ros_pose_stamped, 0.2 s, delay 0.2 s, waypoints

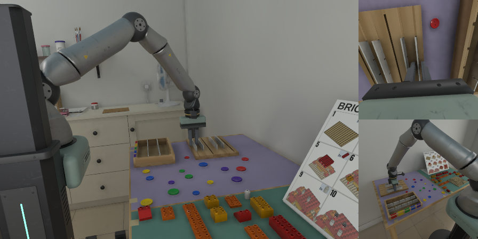R 302 -519 35, 0 0 -100, 9 100 0, 15. Base. Camera -727 -252 369, 96 -19 -21, -21 -98 -6
pose: {position: {x: 0.3021, y: -0.5194, z: 0.0346}, orientation: {x: 0.043, y: 0.999, z: 0.001, w: 0.001}}
gripper: {position: 0.0148}
base: {forward: 0.0000, left: 0.0000, turn_left: 0.000}

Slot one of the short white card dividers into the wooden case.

pose: {position: {x: 0.3018, y: -0.5194, z: 0.0337}, orientation: {x: 0.043, y: 0.999, z: 0.001, w: 0.001}}
gripper: {position: 0.0000}
base: {forward: -0.0005, left: 0.0000, turn_left: 0.000}
